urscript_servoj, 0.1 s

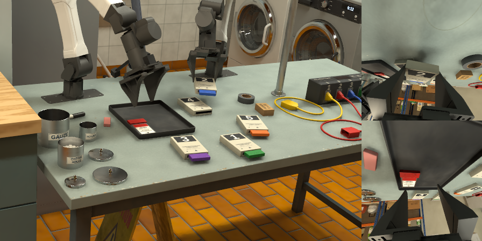R joints 20 -19 136 29 94 4, 328 -212 70, 55 13 -82, -25 97 -1, 72. L joints 53 -19 136 33 101 16, 235 102 65, 44 -28 -85, 55 83 1, 70. Camera 1700 -1182 714, -71 59 -38, 60 79 10
servoj([0.3469, -0.3268, 2.3733, 0.4974, 1.6355, 0.0745]) # right
rq_move(11) # right
servoj([0.9204, -0.3362, 2.3742, 0.5819, 1.7554, 0.2846]) # left
rq_move(18) # left

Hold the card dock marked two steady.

servoj([0.3593, -0.3330, 2.3503, 0.5325, 1.5637, -0.0362]) # right
servoj([1.0050, -0.2946, 2.3038, 0.6018, 1.7292, 0.2377]) # left
rq_move(52) # left
